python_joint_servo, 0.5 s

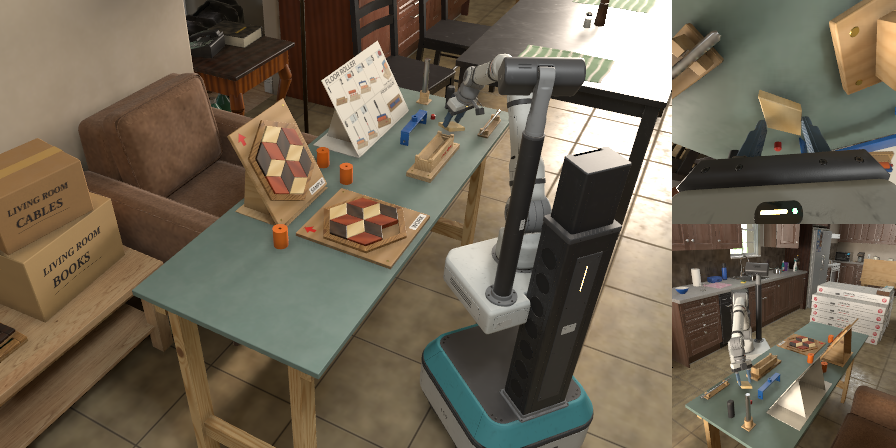R joints 13 28 93 17 40 -38, 691 -99 48, 38 10 -92, -25 97 0, 50. Torso joints 302. Base. Camera -1179 1068 1179, 75 -28 -60, -35 -93 0
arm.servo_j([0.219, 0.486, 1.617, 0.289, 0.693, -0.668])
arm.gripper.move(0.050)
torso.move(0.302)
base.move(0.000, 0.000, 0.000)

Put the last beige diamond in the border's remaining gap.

arm.servo_j([0.157, 0.265, 1.706, 0.300, 0.847, -0.756])
arm.gripper.move(0.040)
